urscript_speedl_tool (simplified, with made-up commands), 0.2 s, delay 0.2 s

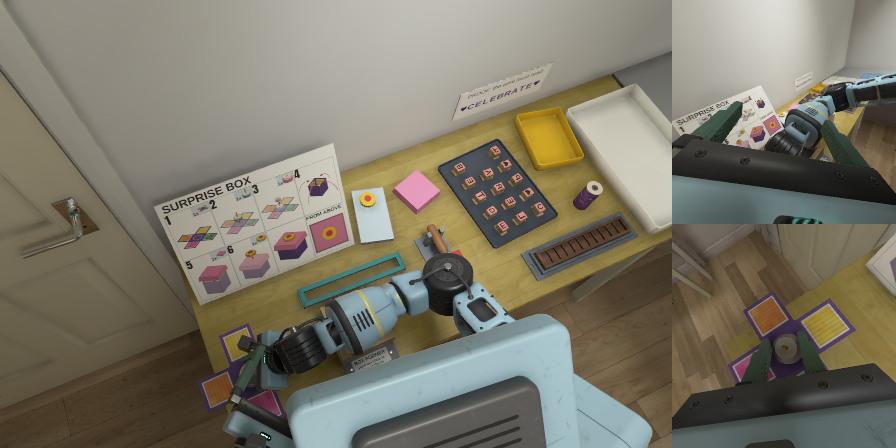R -164 1174 221, -60 80 -3, -6 0 100, 37. L -53 870 161, 39 11 92, 85 33 -40, 110. Camera 1236, 2 90 44, 100 -2 0

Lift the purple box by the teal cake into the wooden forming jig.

right: speedl(in_tool([0.000, 0.000, 0.000, 0.00, 0.00, 0.00]), a=5)
right: rq_move(228)
left: speedl(in_tool([0.000, 0.000, 0.000, 0.00, 0.00, 0.00]), a=5)
left: rq_move(0)
